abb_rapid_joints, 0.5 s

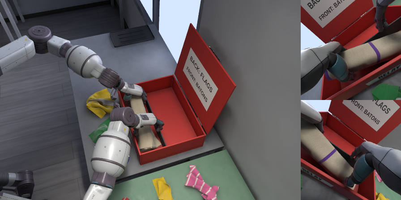R joints 97 31 -69 95 40 -77 55, 849 -39 110, 2 0 -100, 100 8 2, 91, tips 21 2 154, 30 113 155, 5 113 154. L joints 111 45 -92 98 50 -61 60, 846 165 88, 2 1 -100, -100 7 -2, 43, tips 20 -25 153, 30 -94 154, 6 -83 152. Torso joints 405. Base. Camera 642 -724 1254, 20 59 -78, 95 -31 0
T_ROB_R: MoveAbsJ [96.6,30.9,-69.5,95.3,39.6,-76.8,55.4], vmax, fine, tool0;
T_ROB_R: g_MoveTo 90.7;
T_ROB_R: Set_thumb [21.0,1.9,153.5];
T_ROB_R: Set_index [30.1,113.0,154.8];
T_ROB_R: Set_middle [5.4,113.0,154.3];
T_ROB_L: MoveAbsJ [110.9,44.7,-92.0,97.8,49.6,-60.8,60.5], vmax, fine, tool0;
T_ROB_L: g_MoveTo 42.9;
T_ROB_L: Set_thumb [19.5,-25.1,153.0];
T_ROB_L: Set_index [30.1,-94.1,154.2];
T_ROB_L: Set_middle [5.6,-82.7,152.2];
Set_torso [405.0];
Set_base [0.0,0.0,0.0];

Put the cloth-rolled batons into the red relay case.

T_ROB_R: MoveAbsJ [99.0,31.1,-69.0,96.2,41.8,-78.8,55.2], vmax, fine, tool0;
T_ROB_R: g_MoveTo 106.4;
T_ROB_R: Set_thumb [22.0,-10.7,151.4];
T_ROB_R: Set_index [30.1,116.5,154.8];
T_ROB_R: Set_middle [5.4,116.5,154.3];
T_ROB_L: MoveAbsJ [111.0,44.9,-91.9,97.9,49.8,-60.8,60.4], vmax, fine, tool0;
T_ROB_L: g_MoveTo 28.2;
T_ROB_L: Set_thumb [23.3,-52.5,147.0];
T_ROB_L: Set_index [29.5,-73.7,151.0];
T_ROB_L: Set_middle [5.6,-82.6,152.0];
Set_base [0.0,-0.1,0.0];
